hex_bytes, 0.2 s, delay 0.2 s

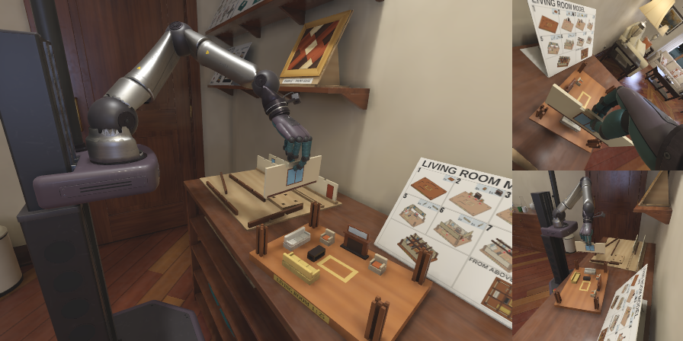R 113 203 655, 0 100 1, 66 0 -75, 1, tips 15 38 124, 23 55 125, 6 54 125, -11 43 56, -22 41 51. Base. Camera 460, 1 32 95, 100 -2 0

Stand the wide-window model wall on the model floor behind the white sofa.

7FD7FE89680B7FD80EFFF7F27F1804800800800800800800800800800800800800800800800
